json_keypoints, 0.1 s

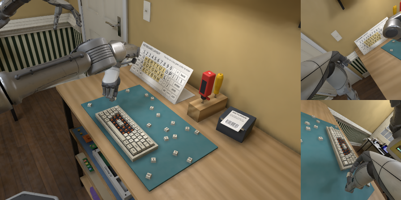R 608 -44 46, -3 -3 -100, -77 -64 4, 4, tips 17 36 122, 19 65 124, 7 47 78, -11 44 70. L 567 323 294, 0 0 -100, -100 0 0, 104, tips 9 10 133, 25 -112 135, 7 -113 135, -11 -113 131. Base. Camera 195 -836 675, 51 63 -58, 80 -60 5
{"right": {"points": [611.8, -40.6, 165.7, 617.5, -36.5, 45.3, 599.3, -51.8, 46.2], "thumb": [17.3, 36.2, 122.4], "index": [18.8, 65.1, 123.9], "middle": [7.0, 47.2, 78.3], "ring": [-10.7, 43.8, 69.6]}, "left": {"points": [566.9, 323.0, 413.8, 504.8, 322.7, 294.0, 628.5, 322.9, 293.6], "thumb": [8.8, 9.9, 133.1], "index": [24.9, -112.5, 134.8], "middle": [6.5, -112.6, 135.3], "ring": [-11.4, -113.2, 131.3]}, "base": [0.0, 0.0, 0.000]}

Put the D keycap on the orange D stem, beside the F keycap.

{"right": {"points": [602.0, -58.3, 166.7, 605.1, -54.5, 46.3, 594.2, -74.2, 47.5], "thumb": [17.3, 37.0, 122.2], "index": [18.9, 64.4, 123.6], "middle": [7.0, 47.2, 78.8], "ring": [-10.8, 43.8, 69.5]}, "left": {"points": [567.0, 322.9, 413.8, 504.9, 322.6, 294.0, 628.6, 322.7, 293.7]}, "base": [0.1, -0.1, 0.000]}
